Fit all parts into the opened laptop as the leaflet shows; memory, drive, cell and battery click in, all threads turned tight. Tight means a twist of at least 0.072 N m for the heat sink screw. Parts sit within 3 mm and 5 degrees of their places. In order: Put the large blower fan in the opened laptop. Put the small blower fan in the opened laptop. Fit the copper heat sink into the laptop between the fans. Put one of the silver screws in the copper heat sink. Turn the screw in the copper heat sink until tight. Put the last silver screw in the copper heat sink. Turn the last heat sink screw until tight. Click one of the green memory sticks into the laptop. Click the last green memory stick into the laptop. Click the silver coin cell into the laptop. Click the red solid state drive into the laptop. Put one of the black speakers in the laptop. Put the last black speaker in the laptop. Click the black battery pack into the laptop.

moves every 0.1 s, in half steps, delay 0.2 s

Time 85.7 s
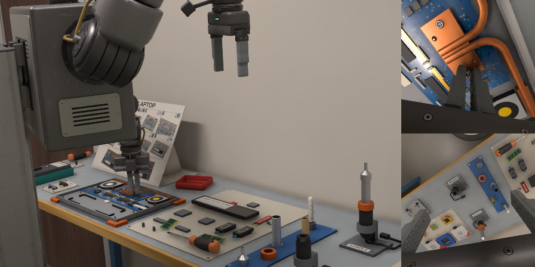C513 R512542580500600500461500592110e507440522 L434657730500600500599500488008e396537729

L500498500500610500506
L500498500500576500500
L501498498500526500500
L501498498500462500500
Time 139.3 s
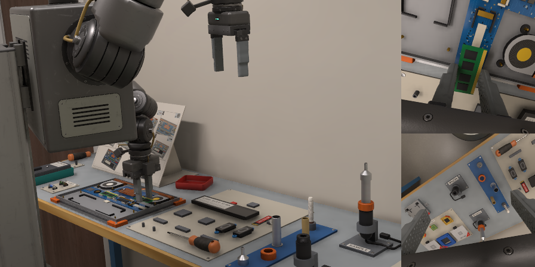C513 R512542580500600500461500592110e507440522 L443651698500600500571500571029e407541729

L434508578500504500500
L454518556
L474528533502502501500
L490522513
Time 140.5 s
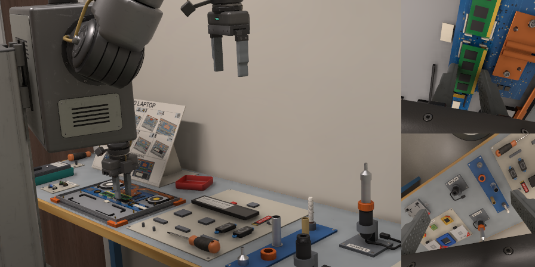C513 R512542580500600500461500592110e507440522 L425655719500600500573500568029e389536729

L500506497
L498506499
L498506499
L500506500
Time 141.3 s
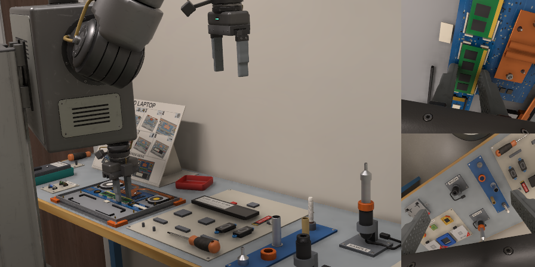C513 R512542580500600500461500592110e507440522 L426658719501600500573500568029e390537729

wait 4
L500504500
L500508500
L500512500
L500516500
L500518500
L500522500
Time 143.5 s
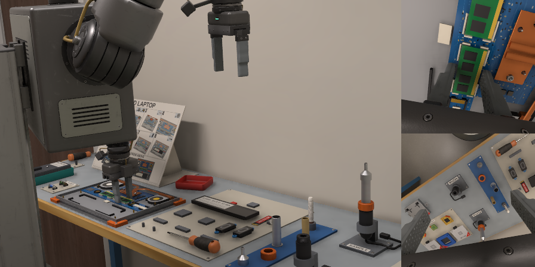C513 R512542580500600500461500592110e507440522 L426658719501600500574500568035e390538728

L502474497
L515462491
L533460480
L563472465
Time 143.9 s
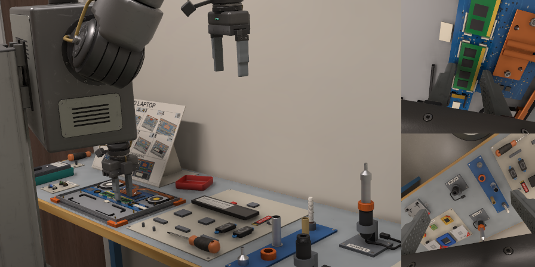C513 R512542580500600500461500592110e507440522 L426655719501600500574500568035e389537728

L588490452499500502482
L603498446
L604500444e606526501
L604500444
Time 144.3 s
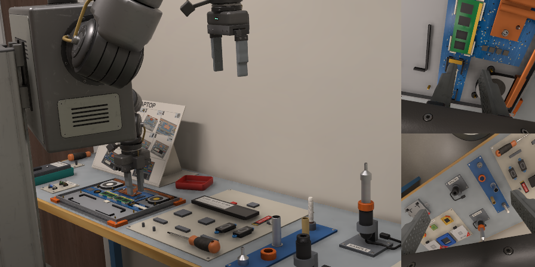C513 R512542580500600500461500592110e507440522 L439650712501600499574500568023e395537729

L603500443
L604500441
L604500441
L603500443
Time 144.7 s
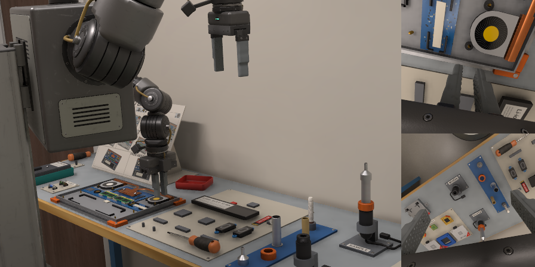C513 R512542580500600500461500592110e507440522 L460650701500600499574500568017e416543728

L605500442
L603500443
L603500443e605508450
L603500443
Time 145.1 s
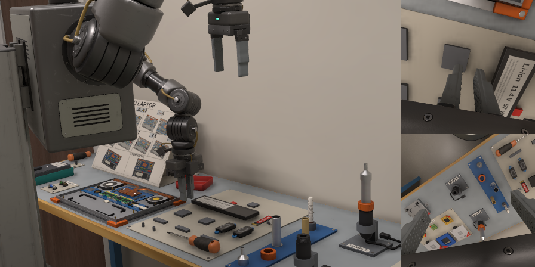C513 R512542580500600500461500592110e507440522 L481651689500600499574500568017e437548722

L605498442
L603500443503498500500
L605500442
L601500444
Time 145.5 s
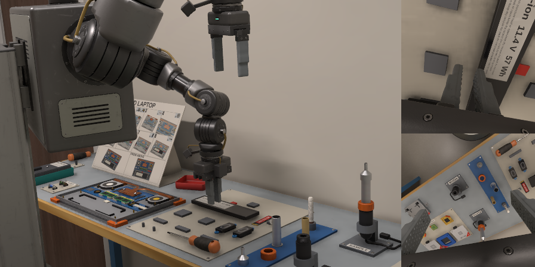C513 R512542580500600500461500592110e507440522 L501651678500600499574501568017e458550711

L603498443
L598500445
L596502448
L573512461
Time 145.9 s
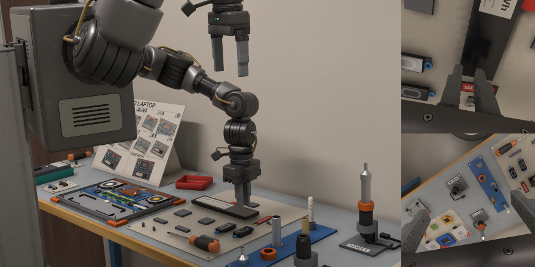C513 R512542580500600500461500592110e507440522 L522651667500600500573500568017e475552695

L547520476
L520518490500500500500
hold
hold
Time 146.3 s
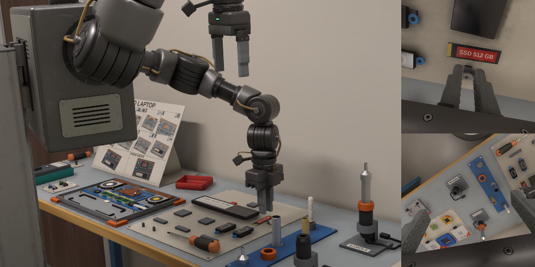C513 R512542580500600500461500592110e507440522 L535653660500600500573500568017e485553679

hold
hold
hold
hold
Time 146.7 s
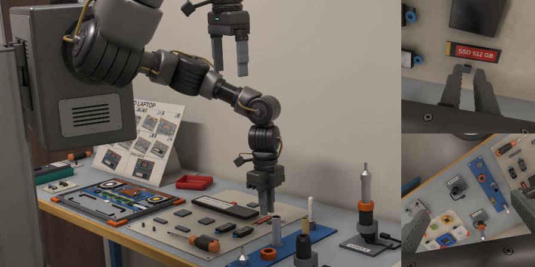C513 R512542580500600500461500592110e507440522 L535654660500600500573500568017e486554677

L513500500500510500513
L528498499500520500500
L540498498500530500500
L542500497500532500500
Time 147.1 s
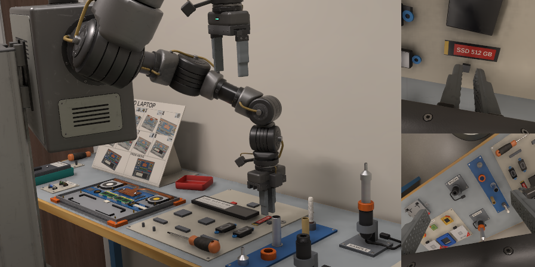C513 R512542580500600500461500592110e507440522 L537654660500600500576500565017e487554676

L537506498500526500500
L530512498501516498500
L516510499
hold
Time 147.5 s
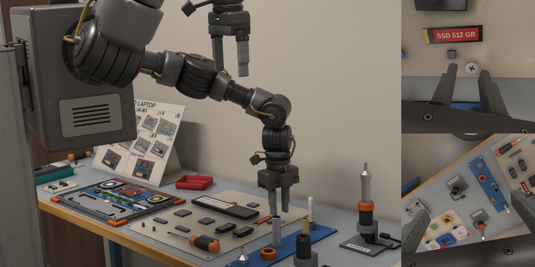C513 R512542580500600500461500592110e507440522 L545654659499600500587501550030e492554664

hold
hold
hold
L501514498500502500500
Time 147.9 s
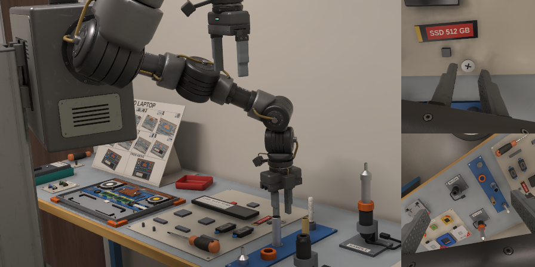C513 R512542580500600500461500592110e507440522 L546655659500600500588500548030e493555658

L501526498e499524456
L498532499e496532449
L502522501500502500500e496526459
L501514498
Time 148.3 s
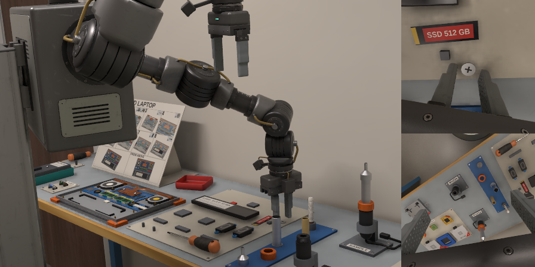C513 R512542580500600500461500592110e507440522 L546659659500600500588500547030e493558654

L503504500500502500500
hold
hold
hold
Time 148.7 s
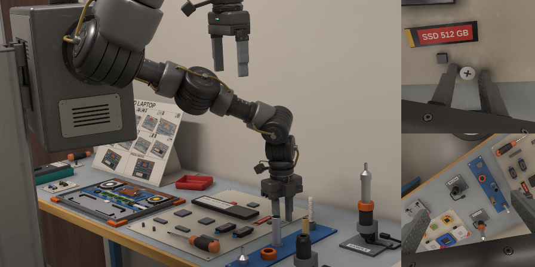C513 R512542580500600500461500592110e507440522 L546661659500600500589500546030e492561648

L498500499500500500470
hold
L500500500
hold
hold
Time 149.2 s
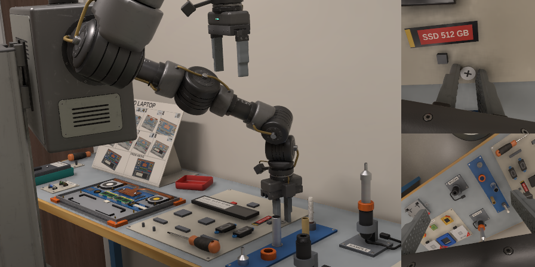C513 R512542580500600500461500592110e507440522 L546661659500600500589500546019e492561649

hold
L497490500e503486522
L497466500e509462557
L502446501e507448576
